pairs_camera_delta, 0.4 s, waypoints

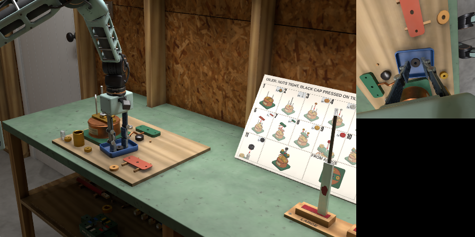R -204 86 1477, 0 93 36, -70 25 -66, 37. Base. Camera 650, 0 -93 -36

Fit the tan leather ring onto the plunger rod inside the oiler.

position x=+0 y=-15 z=-6 rotation rx=+0.0 ry=+0.4 rz=+0.2 grip=+1 | base forward=+0 left=+0 turn_left=+0.0
